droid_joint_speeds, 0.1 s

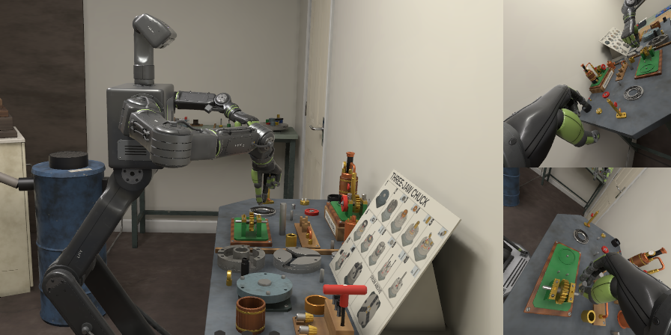R joints 78 70 -82 119 103 -55 -32, 385 -197 129, 1 0 -100, 26 97 1, 6, tips 16 37 125, 24 58 126, 7 57 126, -10 42 58, -22 41 52. L joints 96 106 -98 121 133 -42 -55, 365 333 206, 27 -31 -91, -61 68 -41, 35, tips 15 -13 125, 15 -81 126, 6 -43 74, -10 -40 66, -21 -39 60. Torso joints 450. Base. Camera 305 -1729 546, 3 98 -21, 100 -3 3

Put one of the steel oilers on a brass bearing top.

[-0.12, 0.09, -0.04, 0.00, -0.01, 0.10, -0.16, 1.00, 0.000, 0.000, 0.000, 0.000, 0.000, 0.000, 0.000, 0.000, 0.000, 0.000, 0.000, 0.000, 0.000, 0.000, 0.000, 0.00, 0.00, 0.00, 0.01, 0.00, 0.00, 0.00, 0.64, 0.000, 0.000, 0.000, 0.000, 0.000, 0.000, 0.000, 0.000, 0.000, 0.000, 0.000, 0.000, 0.000, 0.000, 0.000, 0.000, 0.000, 0.000, 0.00]
